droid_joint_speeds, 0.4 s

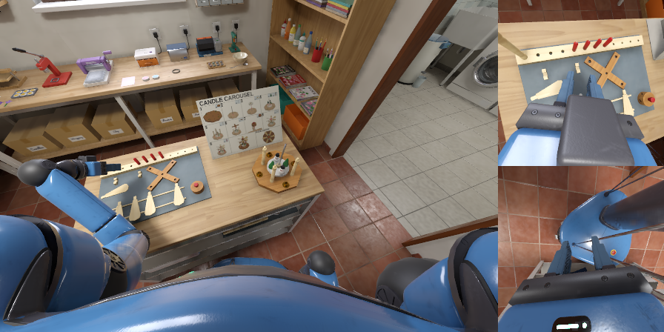R joints 2 -46 132 0 -106 -40, 83 -216 697, -34 1 -94, -58 79 22, 40. L joints 55 25 106 35 -107 -34, 476 568 940, 62 -7 -78, 1 -99 10, 28. Torso joints 582. Base. Camera 102 2 1498, 58 2 -82, 3 -100 0

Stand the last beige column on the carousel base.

[0.00, 0.00, 0.00, 0.00, 0.00, 0.00, 0.58, 0.17, 0.36, -0.84, -0.15, 0.35, -0.39, 0.70, 0.000, 0.000, 0.000, 0.000]
